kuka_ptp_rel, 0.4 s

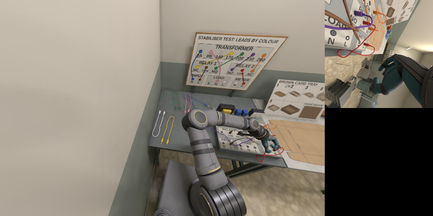R joints -33 75 -77 111 -163 -26 -174, 349 -340 177, -65 -49 -57, 59 -80 1, 13, tips 14 21 90, 14 58 92, 5 37 62. Torso joints 598. Base. Camera 14 179 765, 62 17 -77, 26 -97 0

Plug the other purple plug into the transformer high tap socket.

PTP_REL {A1 -0.60, A2 -12.18, A3 -5.25, A4 0.67, A5 6.71, A6 -6.08, A7 5.24}
GRIP(13.5)
SET_base({forward 0.3, left 0.0, turn_left 0.00})
